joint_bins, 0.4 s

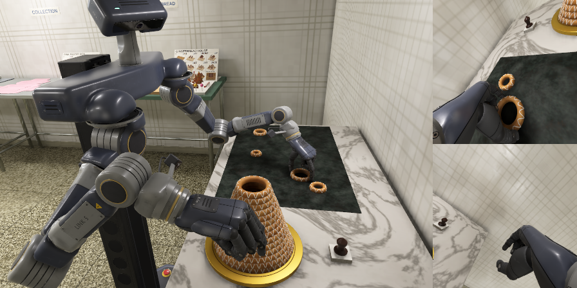R joints 104 59 -55 119 74 -70 -1, 416 -422 243, 43 0 -90, 90 0 43, 12, tips 15 28 124, 15 67 126, 7 43 74, -10 40 66, -22 39 59. L joints 49 43 -57 87 51 -75 -22, 549 210 20, 0 0 -100, -81 59 0, 50, tips 15 -1 124, 15 -89 126, 7 -43 69, -10 -41 61, -21 -40 55. Torso joints 578. Base. Camera 456 -782 617, -21 88 -43, 98 21 -5

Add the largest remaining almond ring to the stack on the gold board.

128 128 128 128 128 128 128 32 128 128 128 128 128 128 128 128 128 128 128 128 128 128 128 108 134 129 137 122 122 151 93 128 128 128 128 128 128 128 128 128 128 128 128 128 128 128 128 128 128 128
